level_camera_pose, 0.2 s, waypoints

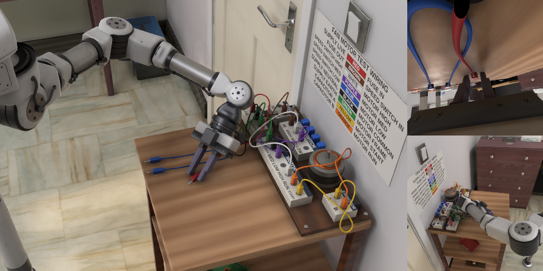R -22 966 913, -49 65 -58, 77 0 -64, 24. Base. Camera 1802, 0 68 74, 100 1 0
R494742478451565442577500436024 B500500500

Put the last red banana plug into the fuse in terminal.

R495742478451565442577500436000
